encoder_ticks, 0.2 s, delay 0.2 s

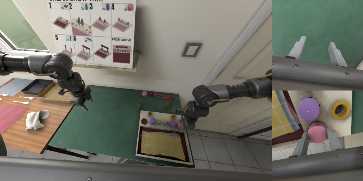R joints 93 42 -125 128 -62 -18 88, 372 -287 837, 0 0 -100, 99 -11 0, 44. L joints 108 48 -117 126 -72 2 69, 425 322 952, 0 0 -100, 99 -10 0, 55. Torso joints 750. Base. Head 3 49. Camera 128 4 1444, 66 3 -75, 5 -100 0
3105,2523,628,3509,1344,1844,3044,44,3280,2599,713,3481,1225,2071,2834,55,750,0,0,2048,2081,2601

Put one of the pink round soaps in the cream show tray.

3093,2523,627,3501,1349,1835,3036,34,3280,2599,713,3482,1225,2071,2834,55,750,0,0,2048,2081,2601
